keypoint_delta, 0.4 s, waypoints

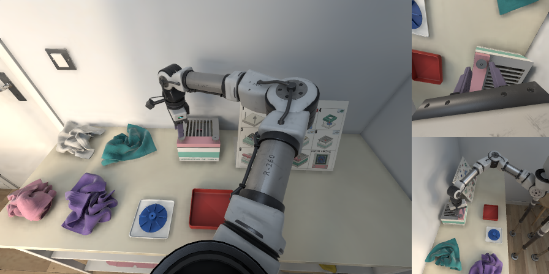R -106 499 525, 0 100 -1, -39 1 92, 40. Base. Head 2 46. Camera 679, 0 72 70, 100 0 0

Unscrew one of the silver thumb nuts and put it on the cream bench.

R504544504500501500502501501 E500500
